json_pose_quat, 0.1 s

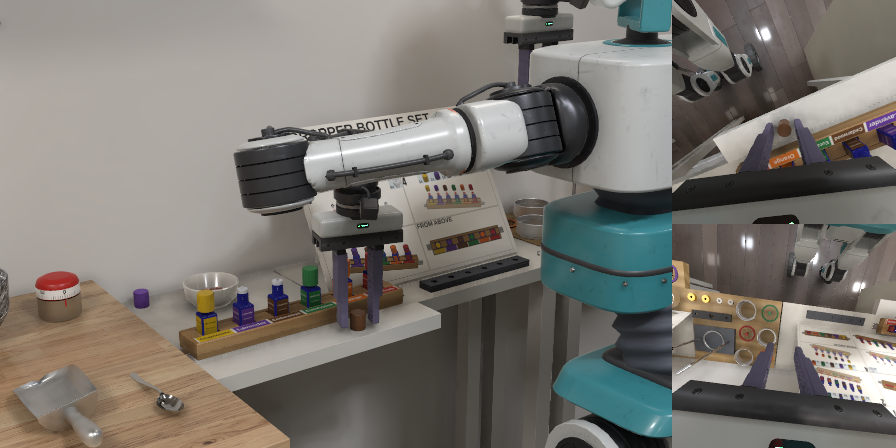R 450 -190 262, 0 0 -100, 0 100 0, 38. L 316 303 10, 0 0 -100, 25 97 0, 39. Base. Camera -768 1040 554, 80 -52 -29, -55 -84 -2
{"right": {"position": [0.450, -0.190, 0.262], "rotation": [0.000, 0.001, 1.000, -0.001], "gripper": 0.038}, "left": {"position": [0.316, 0.303, 0.010], "rotation": [0.002, 0.128, 0.992, 0.001], "gripper": 0.039}, "base": [0.000, 0.000, 0.000]}

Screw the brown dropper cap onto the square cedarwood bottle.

{"right": {"position": [0.450, -0.190, 0.261]}, "left": {"gripper": 0.000}}
